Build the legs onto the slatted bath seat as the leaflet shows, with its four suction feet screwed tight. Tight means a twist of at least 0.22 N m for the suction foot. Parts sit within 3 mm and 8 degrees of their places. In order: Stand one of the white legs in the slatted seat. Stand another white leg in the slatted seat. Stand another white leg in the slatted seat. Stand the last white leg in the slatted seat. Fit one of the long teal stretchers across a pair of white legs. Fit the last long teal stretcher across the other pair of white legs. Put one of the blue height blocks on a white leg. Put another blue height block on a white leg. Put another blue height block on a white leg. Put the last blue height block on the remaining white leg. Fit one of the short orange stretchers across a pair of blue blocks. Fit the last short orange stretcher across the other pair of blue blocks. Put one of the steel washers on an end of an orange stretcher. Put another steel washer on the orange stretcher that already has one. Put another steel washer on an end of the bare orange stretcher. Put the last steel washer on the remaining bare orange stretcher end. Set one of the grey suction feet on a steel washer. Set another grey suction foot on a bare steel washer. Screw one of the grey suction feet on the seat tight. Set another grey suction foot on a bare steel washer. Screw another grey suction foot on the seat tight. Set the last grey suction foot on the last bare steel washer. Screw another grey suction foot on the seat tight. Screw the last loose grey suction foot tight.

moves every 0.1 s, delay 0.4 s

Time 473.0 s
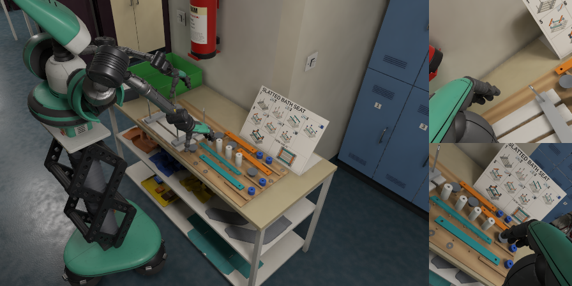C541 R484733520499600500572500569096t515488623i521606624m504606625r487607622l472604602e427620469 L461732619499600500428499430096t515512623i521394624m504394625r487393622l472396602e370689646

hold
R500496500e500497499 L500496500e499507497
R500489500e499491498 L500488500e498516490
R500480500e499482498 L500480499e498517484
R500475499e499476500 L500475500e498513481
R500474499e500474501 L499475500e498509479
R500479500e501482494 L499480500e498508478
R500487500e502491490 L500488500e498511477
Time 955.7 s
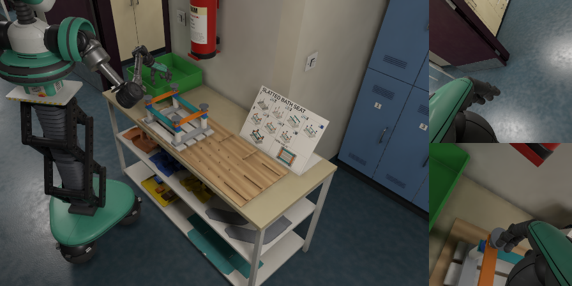C541 R434749673499600498587502550063t515508624i524586626m506586625r490540566l479539560e411710576 L225724700499600499486499401096t515512623i521394624m504394625r487393622l472396602e186630614

R503504501
hold
hold
R498507501501499500500
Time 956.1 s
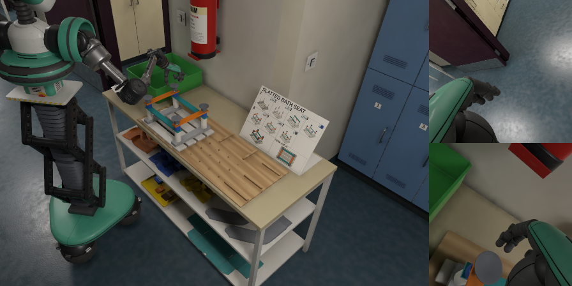C541 R447754677500600500581500558063t515508624i524586626m506586625r490540566l479539560e413709578 L225724700499600499486499401096t515512623i521394624m504394625r487393622l472396602e186630614

R497515502
R497519501
R498516501
R499510500
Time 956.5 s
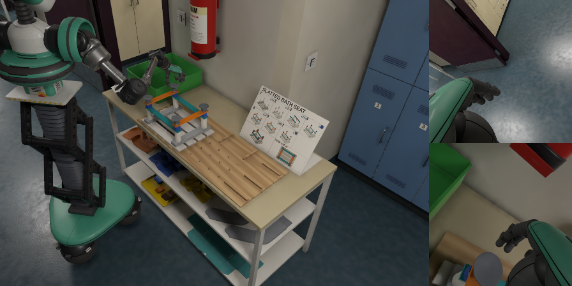C541 R447754677500600500581500558063t515508624i524586626m506586625r490540566l479539560e413709578 L225724700499600499486499401096t515512623i521394624m504394625r487393622l472396602e186630614

hold
hold
hold
R501500499t500506500i500495500m500495500
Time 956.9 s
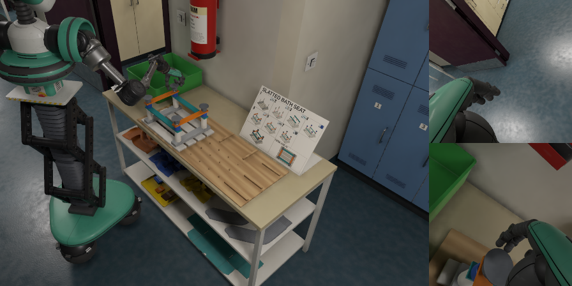C541 R446761678500600501581499559063t515508624i524586626m506586625r490540566l479539560e411711578 L225724700499600499486499401096t515512623i521394624m504394625r487393622l472396602e186630614

R502500499500497500500
R501501500499479500500i500495500m500495500
R500500500499460500500t500504500i500495500m500496500
R500499500500452500500t500505500i500498500m500498500l500500499
R500499499501452501500t500501500i500498500l501500500
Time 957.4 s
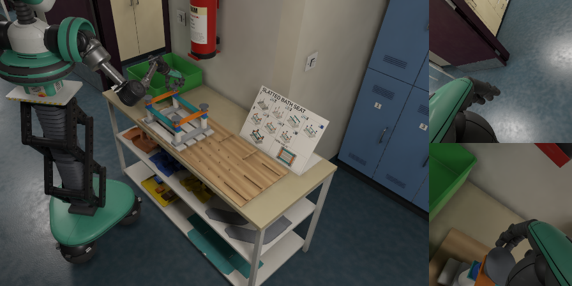C541 R447762678500600501580499560056t515512624i524582626m506582625r490540566l479539560e411711578 L225724700499600499486499401096t515512623i521394624m504394625r487393622l472396602e186630614

R500499500501454501500t500504500i500497500m500498500
R501499501501457501500t500499500i500499500m500499500
R501499501500458500500
R501499501501455501500
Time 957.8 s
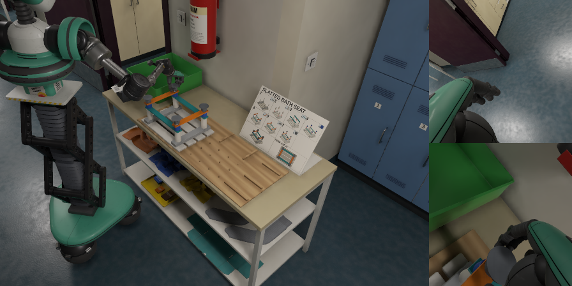C541 R446762678500600500540500592048t515516624i524579626m506579625r490540566l479539559e418701574 L225724700499600499486499401096t515512623i521394624m504394625r487393622l472396602e186630614

R500498501501451501500
R499498501501448501500
R499499501500447501500
R499499500500447501500
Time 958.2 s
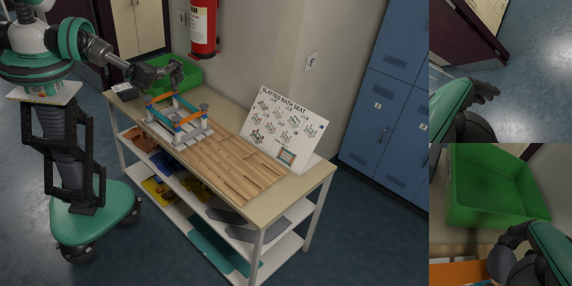C541 R446763677501600499472501596047t515516624i524578626m506578625r490540566l479539560e427690581 L225724700499600499486499401096t515512623i521394624m504394625r487393622l472396602e186630614

R500499500500446500500
R500499500499446500500
R499498500499450500500
R499497500499468500500
